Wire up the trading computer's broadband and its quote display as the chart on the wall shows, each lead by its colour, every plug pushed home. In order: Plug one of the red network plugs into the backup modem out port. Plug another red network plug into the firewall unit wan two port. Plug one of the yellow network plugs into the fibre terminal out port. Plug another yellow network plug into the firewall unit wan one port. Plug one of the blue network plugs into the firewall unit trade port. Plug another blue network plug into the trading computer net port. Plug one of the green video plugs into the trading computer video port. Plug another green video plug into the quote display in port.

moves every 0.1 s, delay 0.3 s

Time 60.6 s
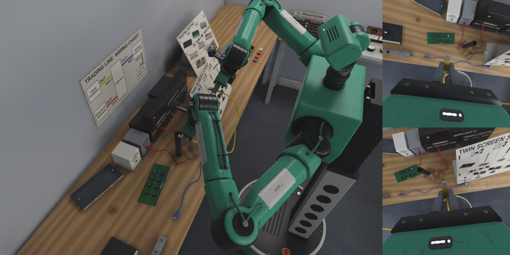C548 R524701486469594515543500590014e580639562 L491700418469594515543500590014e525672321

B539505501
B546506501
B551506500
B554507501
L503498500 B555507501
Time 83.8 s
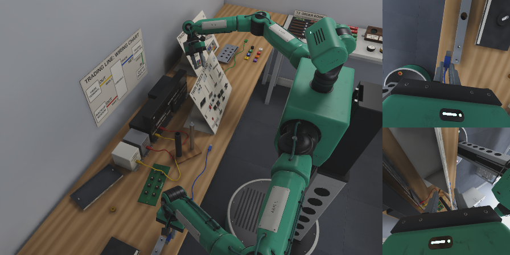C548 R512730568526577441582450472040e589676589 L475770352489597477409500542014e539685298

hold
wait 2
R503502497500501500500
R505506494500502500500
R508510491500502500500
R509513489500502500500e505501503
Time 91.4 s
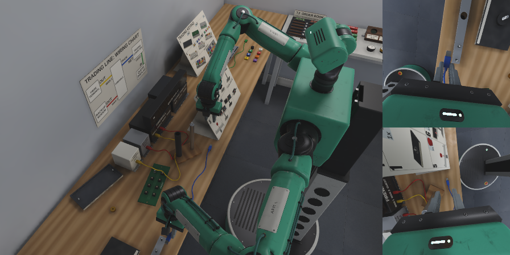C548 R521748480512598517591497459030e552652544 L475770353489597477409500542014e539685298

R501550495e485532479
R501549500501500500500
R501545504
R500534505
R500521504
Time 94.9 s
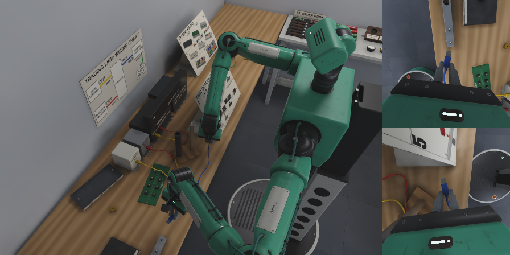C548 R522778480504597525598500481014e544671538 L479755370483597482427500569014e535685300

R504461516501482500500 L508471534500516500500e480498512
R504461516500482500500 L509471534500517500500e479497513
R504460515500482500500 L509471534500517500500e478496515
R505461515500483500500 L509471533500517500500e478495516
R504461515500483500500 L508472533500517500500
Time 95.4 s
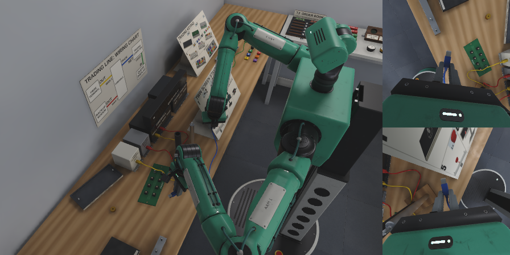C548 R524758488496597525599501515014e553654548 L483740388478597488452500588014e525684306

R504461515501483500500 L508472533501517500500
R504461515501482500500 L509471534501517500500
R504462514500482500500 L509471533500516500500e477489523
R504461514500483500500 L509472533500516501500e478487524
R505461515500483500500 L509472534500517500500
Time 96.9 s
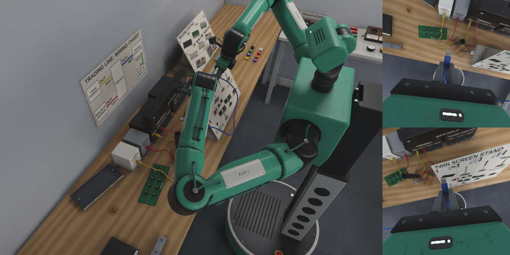C548 R529698510476597511545501589014e597633577 L496696439476597510539500592014e495667344

hold
hold
hold
hold
L501499500 B502498500
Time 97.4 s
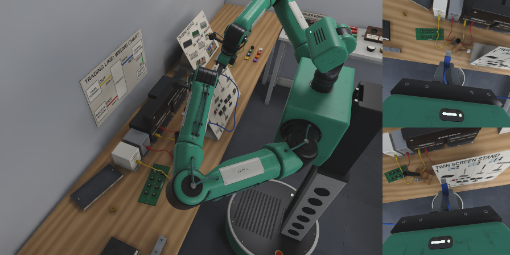C548 R529696510476597511542500591014e598631577 L496695440477597512542499591014e495667345

L501499500 B508493500
B518485500
R500501504499500500500 B527476501
B535469501
B541464501
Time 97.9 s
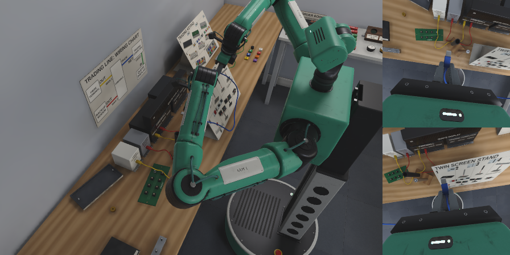C548 R528695513476596512542499591014e596632582 L494695444476596512542499591014e493667350

B546460500
B548458501
B548458501
B547458501
B544462500
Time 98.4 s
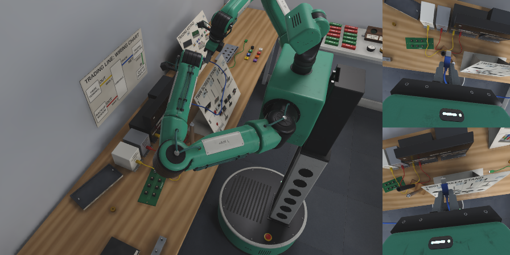C548 R513696545476597511542500591014e584632609 L480695475476597511542499591014e481667376

R502498499 B540466500
B532472500
B523479501
B515487501
hold
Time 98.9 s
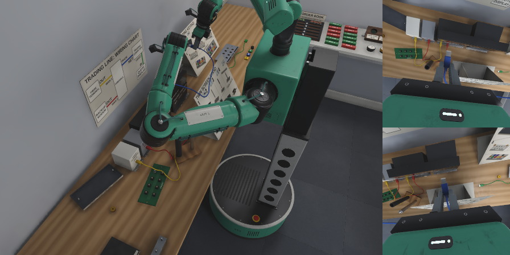C548 R501696571476597510542501591014e571632636 L469695501477597511542500591014e469667403

hold
hold
hold
hold
hold
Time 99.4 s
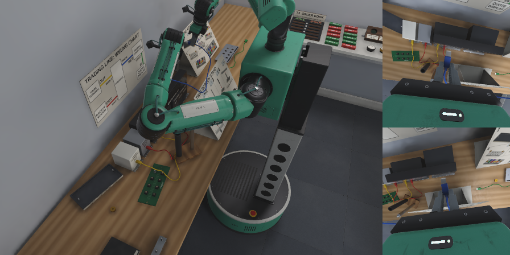C548 R501695572476596511542500591014e569632640 L468695502476596512542499591014e467667407

hold
hold
hold
hold
hold
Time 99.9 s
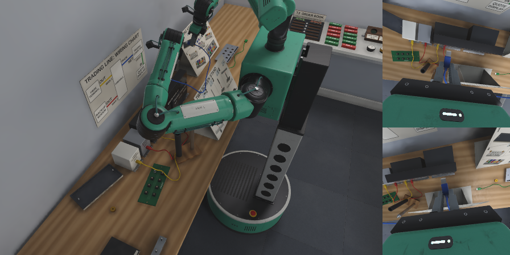C548 R500696573476597510542500591014e569632640 L467695503476597511542500591014e467667408

hold
R494500503 L494500503
R486500507 L486500507
R473501513 L473501513
R463503517 L464503517
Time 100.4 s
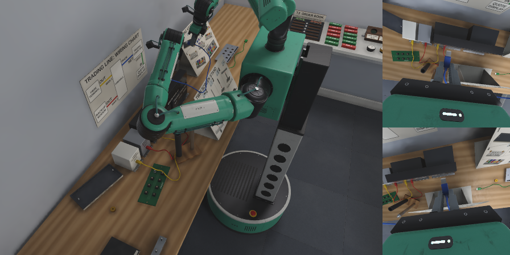C548 R498696573476597511542500591014e569632640 L466695503476597511542500591014e467667408

R462510517e484510497 L462509518
R469518514e484510497 L468517515
R481529509e486515500 L481529509500499501500
R493540504e487519503 L492539505
R505544502e492520506 L503544505500498500500
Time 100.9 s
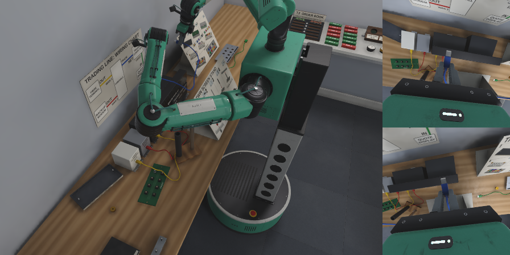C548 R482701581477597510542500591014e561637640 L449700511477597511542500591014e463670415

R514542503e499518509 L511541510499497499500
R527535507 L521532519498495497500
R537527509 L530524528498492495500
R539520510 L535518533498491495500e489503543
R534514508 L536516533497490494500
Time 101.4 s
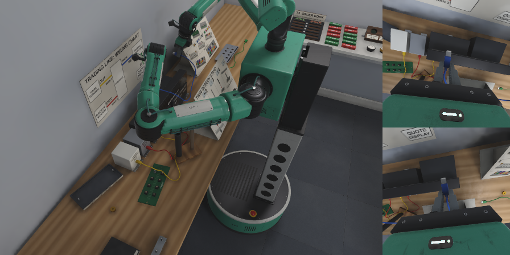C548 R487724584476596511542500591014e560646644 L452722518479597507535501594014e461679420

R522508505 L532518527497488493500
R510503501 L527523520498487492500
R503501499 L520528510499487492500
L516533502499487492500
L515537496499489494500
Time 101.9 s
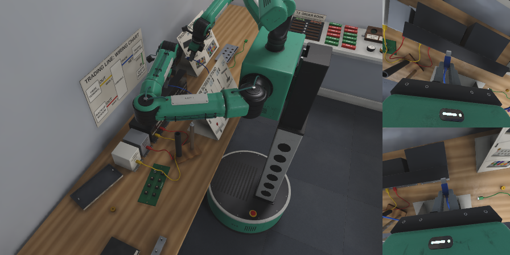C548 R499730587476597510542501591014e569650650 L469734533490599499514503599014e457683440

L514541495499492496500
L512546495499495498500e503525500
L508549496e503522499
L504547497501501501500
L502543497501504503500
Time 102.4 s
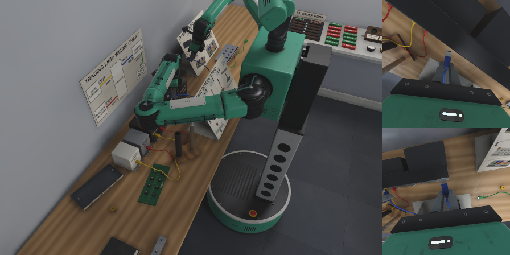C548 R499730587476597511542500591014e569650650 L475757531498600496499504600014e457696442

L500536497501509506500
L500530497502513507500
L501523497503515508500
L501519496503515508500
L502516496503515508500e501503495
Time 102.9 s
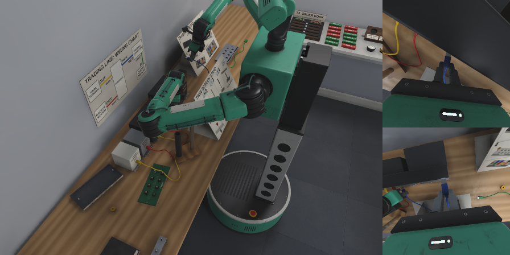C548 R499730587476597511542500591014e569650650 L475778530490599499513503599014e459706442

L502514497504514507500e501501494
L501513498504512506500
L500513499503509504500
L499510500502506503500
L499506500501503502500
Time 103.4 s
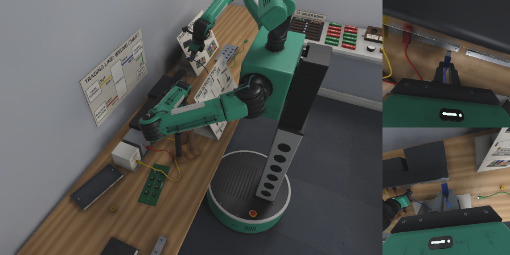C548 R499730587476597511542500591014e569650650 L475786529479597508536500593014e460708438

hold
L501500499
hold
hold
hold
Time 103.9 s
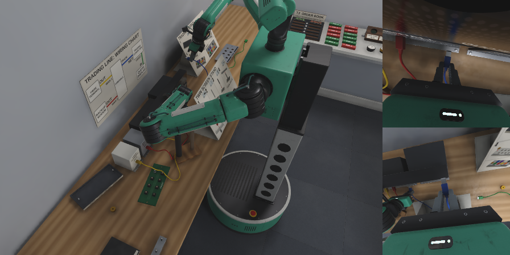C548 R499730587476597511542500591014e569650650 L475789529476597511542500591014e461710438

hold
R501499499
L500499499
R500499499
hold
R501499499
hold
L499499500499501500500
L497500501498501501500
L495500502
L493499503500500502500
L493499503
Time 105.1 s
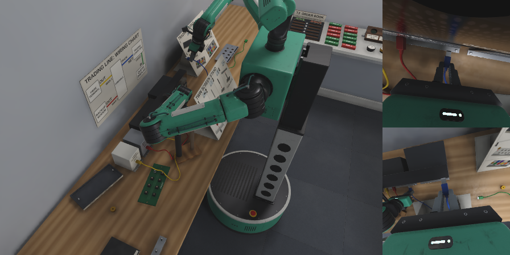C548 R499730587476597511542500591014e569650650 L474789529476597510542501591014e460710438

L494499503500500501500
L495499502500500501500
hold
L497499501
hold
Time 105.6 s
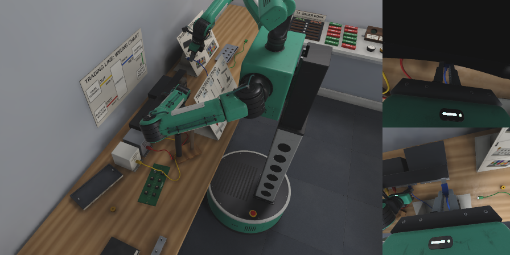C548 R499730587476597511542500591014e569650650 L471789530475596509542502591014e460710440

hold
L496499501
L493499503
L491499504
L490499504
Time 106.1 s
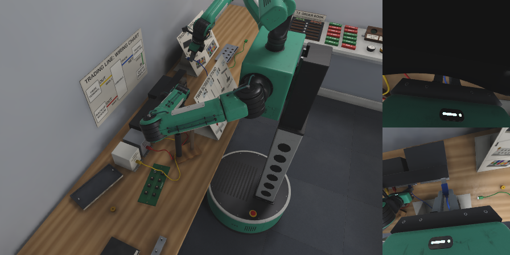C548 R499730587476597511542500591014e569650650 L470789531475596509542503591014e460709440

L490499504
hold
hold
L498499500
L502499499
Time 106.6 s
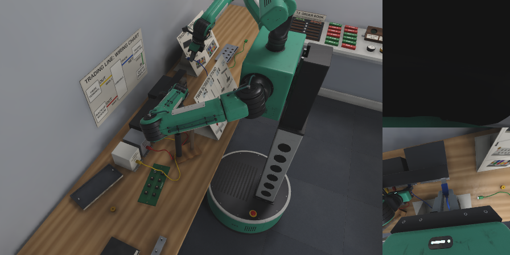C548 R499730587476597511542500591014e569650650 L469789531476597508542503590014e460709440

L503499498
hold
hold
L502499499500500500516
hold
hold
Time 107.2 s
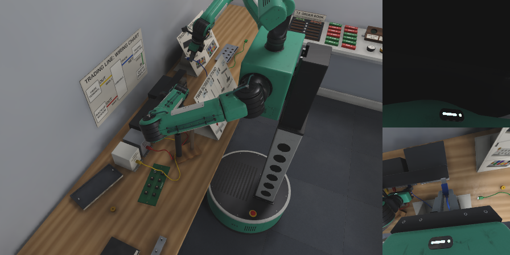C548 R499730587476597511542500591014e569650650 L469789531474596509542502591014e460710440

L501499499
hold
hold
L502494499e498494500
L503488498
L503479498499500497500
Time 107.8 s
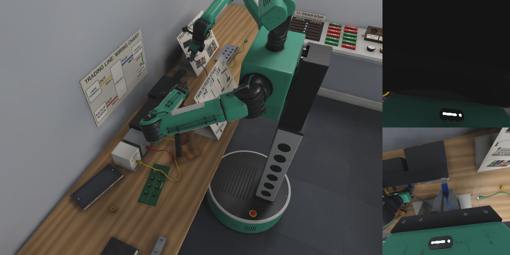C548 R499730587476597511542500591014e569650650 L469789531474596509542502591030e460710440

L503472498497500494500
L500465499495499490500
R500499499 L498462500495499488500
R498501495500501499500 L496457502496499489500e496477503
R494502488500502499500 L494453502496499492500e496475505
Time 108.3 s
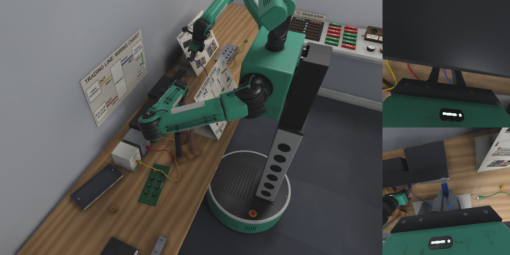C548 R499730587476597511542500591014e569650650 L471779530480598507542502591030e459703439

R487504478499503498500 L494451502498500495500e497475504
R481507468498505497500 L494450500e498475500
R477509460498506496500e453501469 L492453493e498476493
R475510456498507496500e452503464 L491459485
R475510456498508496500e455506463 L489467472500500501500
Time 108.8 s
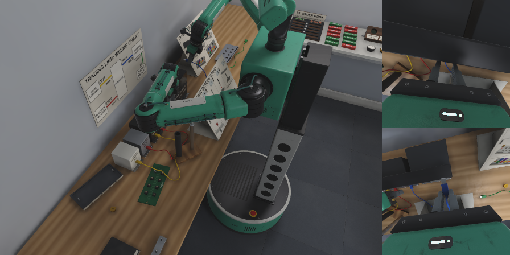C548 R494732579480597510546500589014e557649643 L468752532495600500541502591030e457689439

R477510458498508496500 L488474462500501502500
R483509465497509496500 L487479456
R490510472496511495500 L486482455500501501500
R499512482495513494500 L488484461
R506515489496513494500 L491487469499500501500
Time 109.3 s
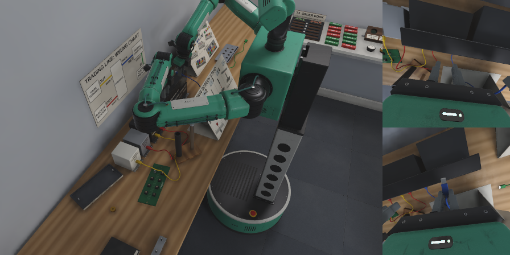C548 R480738557490599509559499581014e535652625 L461735516494600501542502591030e460681422

R511523494497511496500 L495491481499500501500
R512532494498508497500 L498495491
R510541496499506498500e490521494 Le501496498
R508547498
R505547500501500501500
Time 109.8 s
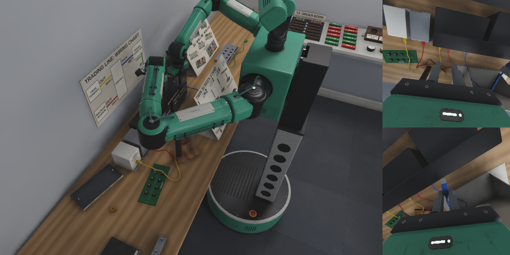C548 R483749550501600504575497567014e529661621 L456730501493600501543502590030e466680408

R504545501503497502500
R503538503504492504500
R503531504504488506500
R504525504504485507500
R503520503504484508500
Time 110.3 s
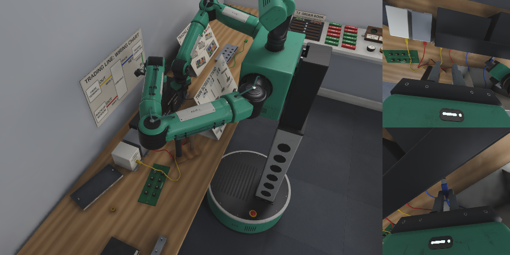C548 R485774550499600507573496569014e524673617 L456730501493600501543502590030e466678408

R503516502503485508500e497503495
R504515502502485507500
R502513502502487506500
R501512502501491505500
R501509502501495504500
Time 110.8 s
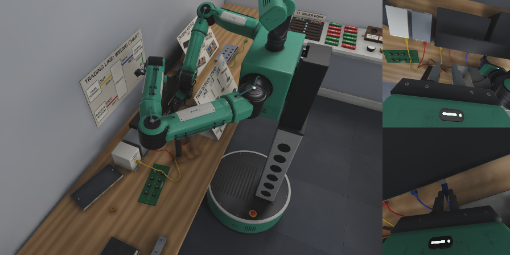C548 R486784551484598511553499585014e522676615 L456730501493600501543502590030e466679408

R501506502501497502500
hold
hold
hold
hold
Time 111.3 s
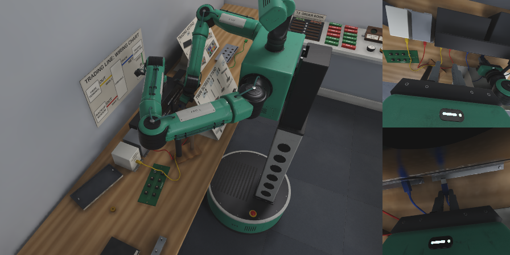C548 R486790552477597511542500591014e522679615 L456730501493600501543502590030e466679408

hold
R501499502 L502499501
hold
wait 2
R500499501
R498499501
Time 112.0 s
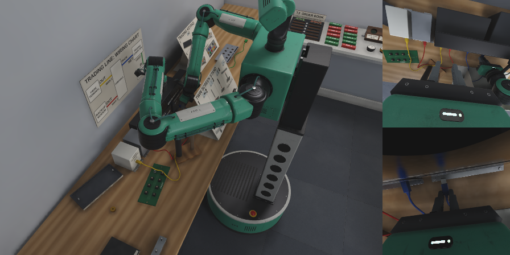C548 R486790552477597511542500591014e522679615 L456730501493600501543502590030e466679408

R496499502
R495500503500500501500
R494500504
R494499503500500501500
R496499502
R497499502
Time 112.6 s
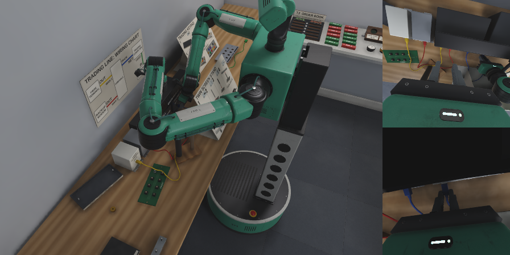C548 R483790553476597511542500591014e522679615 L456730501493600501543502590030e466679408

hold
hold
R496499502 L502499501
R493499503
R491499504
R490499505
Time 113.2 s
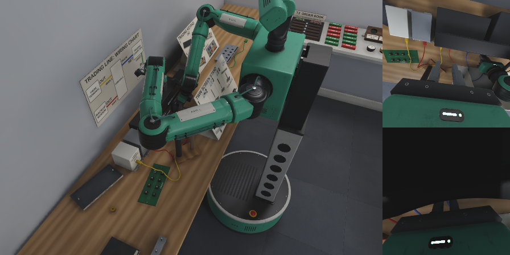C548 R482790554476597511542500591014e522679615 L456730501493600501543502590030e466679408

R491499505
R493499504
hold
hold
R498499502
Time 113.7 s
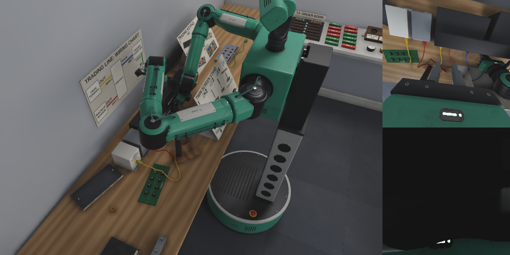C548 R481790554477597511542500591014e522679615 L457730501493600501543502590030e466679408

R502499500
R503499499
R503499499 L502498500
hold
hold
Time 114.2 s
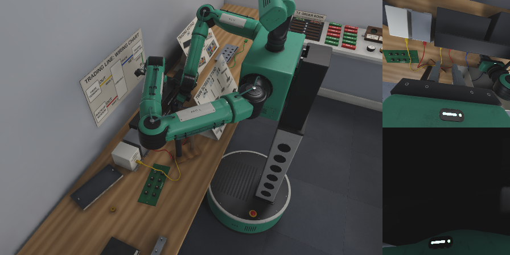C548 R481790554476596511542500591014e522679615 L456730502493600501543502590030e465679408

R503499500500500500516
hold
hold
R501499500
hold
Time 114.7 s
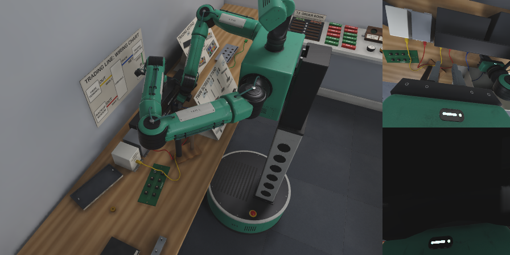C548 R481790554476596511542500591030e522679615 L456730501493600501543502590030e466679408

hold
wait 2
R503494500 L501499501500499501500
R504487499 L500498502500497501505
R505478499498500497500 L499497503500495501500
R505472499497500493500 L498497504500493502500
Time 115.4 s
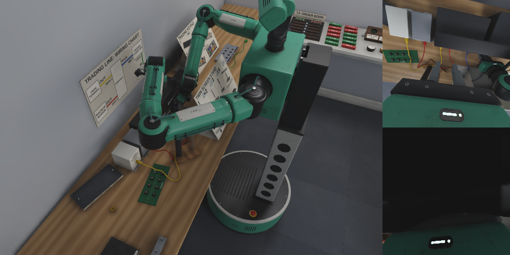C548 R482789554476596511542500591030e522679615 L456730501493600501542503591030e466679408

R503466499496500489500 L497497505499490502500
R500462500495500487500e508479508 L496496505499488502500
R496457501495500489500e509478508 L496496506500488502500
R493454503496500492500 L496496506500488503500
R492450504 L496496505499487503500
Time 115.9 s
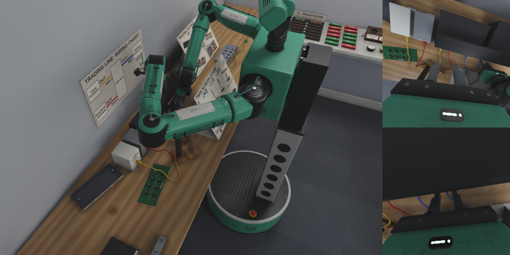C548 R483776553487599507542499591030e526668619 L454729503490600499530504595035e464678411

R492449506499501498505 L496496505499487503500
R494455509500504499500 L497496506499488502500
R497463512501507500500 L496496506499488502500
R500474517502512501500e510482504 L496496506499487503500
R501484521503515501500 L496496506500487503500
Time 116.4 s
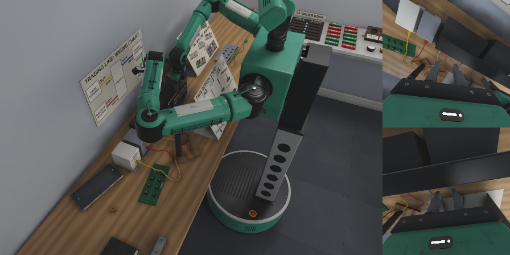C548 R479750555498600501543500590035e532657623 L451727506486599495506506600035e462677416

R502489523503517501500 L497496505500488503500
R503490523503519501500 L496497505499488502500
R503490523503519502500 L496497506499488502500e497494512
R503491524504519502500 L496496506499487503500e497493511
R503490524504518501500 L496495505499487503500e497496511
